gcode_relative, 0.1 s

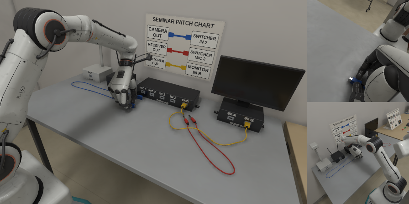R 591 -19 8, 13 -18 -97, -97 -22 -9, 0, tips 25 50 154, 26 78 157, 9 62 97, -14 57 86, -30 57 77. Base. Camera 41 -487 467, 73 45 -51, 56 -83 6

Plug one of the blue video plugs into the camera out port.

G91 G1 X-0.5 Y-0.4 Z-0.3 A0.0 B0.1 C0.2 S0.0
M100 (middle) 0.0 0.0 -1.3
M100 (ring) 0.1 0.3 -1.2
M100 (little) 0.0 0.3 -1.0
